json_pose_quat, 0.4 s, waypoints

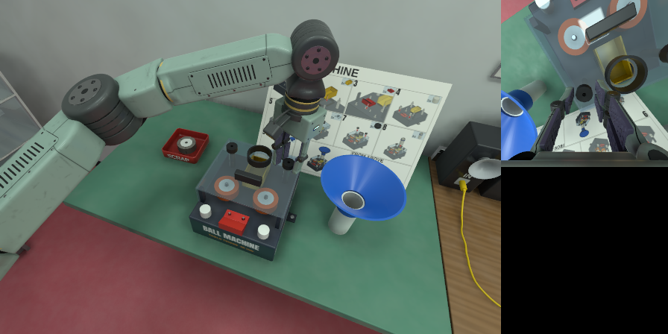R 511 -538 144, 0 0 -100, 78 62 0, 36. Base. Camera 131 -409 556, 66 -7 -75, -8 -100 3
{"arm": {"position": [0.511, -0.538, 0.144], "rotation": [0.002, -0.435, -0.900, 0.000], "gripper": 0.036}, "base": [0.000, 0.000, 0.000]}

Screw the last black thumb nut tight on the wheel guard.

{"arm": {"rotation": [0.001, 0.030, -1.000, -0.001]}}
